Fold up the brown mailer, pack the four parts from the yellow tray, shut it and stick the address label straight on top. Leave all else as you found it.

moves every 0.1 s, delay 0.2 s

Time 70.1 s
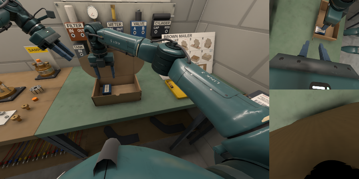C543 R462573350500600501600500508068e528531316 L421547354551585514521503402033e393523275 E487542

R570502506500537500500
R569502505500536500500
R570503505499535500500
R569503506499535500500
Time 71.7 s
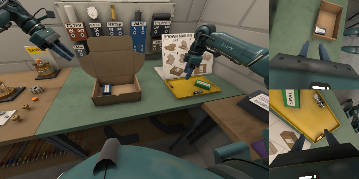C543 R577577360500600500468500405068e611539295 L421547354551585514521503402033e393523275 E487542

R544509503500511499500e507498491
R544509504500511499500
R545510504500512500500
R542510503500511500500
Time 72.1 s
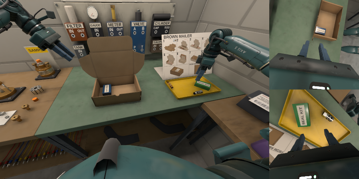C544 R596581362500600500451500413068e615539290 L421547354551585514521503402033e393523275 E487542

R527506502500507499500
hold
hold
hold
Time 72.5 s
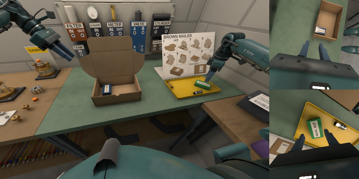C544 R612584364500600500439500421068e616540289 L420547354551585514521503402033e392523275 E487542

R499513499500500500497
R498527498500501500500
R498532498
R499529499
